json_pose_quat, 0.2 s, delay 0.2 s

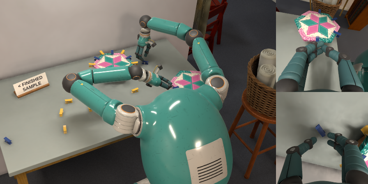R 668 -153 850, -1 0 -100, -41 91 1, 27, tips 0 -23 145, 12 22 146, -12 22 147. L 316 -115 918, -6 -81 -58, -99 -1 12, 0, tips 0 6 144, 12 -2 146, -12 -2 146. Base. Camera -897 738 2182, 65 -36 -67, -45 -89 5
{"right": {"position": [0.668, -0.153, 0.850], "rotation": [0.003, 0.212, -0.977, -0.003], "gripper": 0.027, "thumb": [0.000, -0.023, 0.145], "index": [0.012, 0.022, 0.146], "middle": [-0.012, 0.022, 0.147]}, "left": {"position": [0.316, -0.115, 0.918], "rotation": [0.361, 0.649, -0.605, 0.286], "gripper": 0.000, "thumb": [0.000, 0.006, 0.144], "index": [0.012, -0.002, 0.146], "middle": [-0.012, -0.002, 0.146]}, "base": [0.000, 0.000, 0.000]}

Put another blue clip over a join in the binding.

{"right": {"position": [0.667, -0.150, 0.834], "rotation": [0.002, 0.216, -0.976, 0.000], "gripper": 0.028, "middle": [-0.012, 0.022, 0.146]}, "left": {"thumb": [0.000, 0.005, 0.144]}}
